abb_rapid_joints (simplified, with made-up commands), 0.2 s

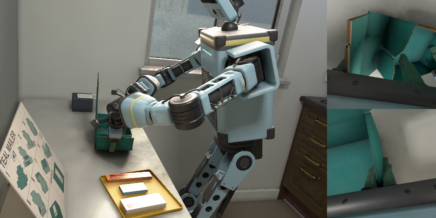R joints 56 34 -70 102 21 -71 62, 507 -141 35, 56 5 -83, 9 -100 0, 8. L joints 78 41 -88 90 89 -51 49, 488 131 61, 7 -49 -87, 8 -86 49, 74. Torso joints 495. Base. Camera 480 1392 636, -14 -94 -31, -99 10 13
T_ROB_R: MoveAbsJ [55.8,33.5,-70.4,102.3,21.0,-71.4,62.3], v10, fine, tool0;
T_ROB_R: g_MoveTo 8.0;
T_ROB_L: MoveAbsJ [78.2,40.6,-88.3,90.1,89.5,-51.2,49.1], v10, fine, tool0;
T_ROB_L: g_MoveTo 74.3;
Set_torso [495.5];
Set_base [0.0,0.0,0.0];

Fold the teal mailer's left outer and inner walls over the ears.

T_ROB_R: MoveAbsJ [56.1,33.3,-70.4,103.0,20.5,-72.1,62.7], v20, fine, tool0;
T_ROB_R: g_MoveTo 0.0;
T_ROB_L: MoveAbsJ [78.6,41.2,-87.6,91.2,89.3,-51.4,49.6], v30, fine, tool0;
T_ROB_L: g_MoveTo 72.5;
Set_torso [493.2];
Set_base [0.0,-0.3,0.0];
